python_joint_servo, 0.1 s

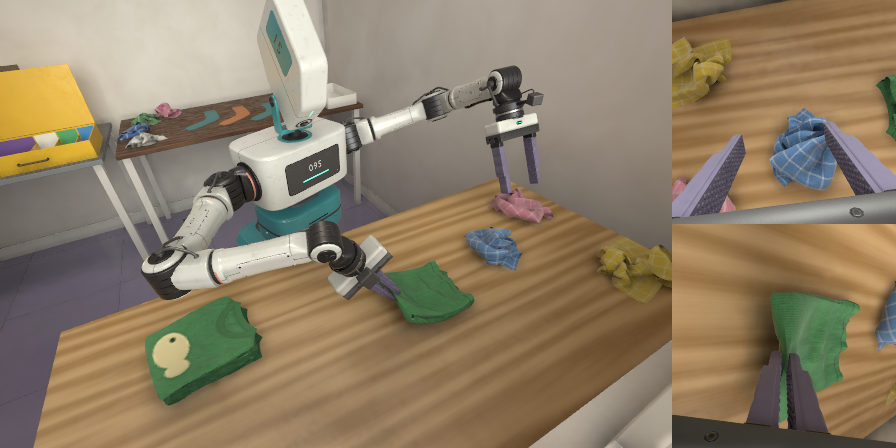R joints 91 51 -81 101 -75 65 -111, 518 -112 870, 21 56 -81, 28 76 59, 8. L joints 113 48 -85 76 -84 87 10, 611 296 1011, 44 -16 -88, -34 -94 0, 91. Torso joints 196. Base. Camera 822 -549 1450, -60 55 -59, 70 71 -6
right.servo_j([1.592, 0.889, -1.413, 1.760, -1.306, 1.141, -1.942])
right.gripper.move(0.008)
left.servo_j([1.977, 0.838, -1.489, 1.318, -1.473, 1.522, 0.167])
left.gripper.move(0.091)
torso.move(0.196)
base.move(0.000, 0.000, 0.000)

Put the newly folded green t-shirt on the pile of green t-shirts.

right.servo_j([1.675, 0.830, -1.432, 1.716, -1.288, 1.218, -1.902])
right.gripper.move(0.007)
left.servo_j([1.977, 0.838, -1.489, 1.317, -1.473, 1.522, 0.166])
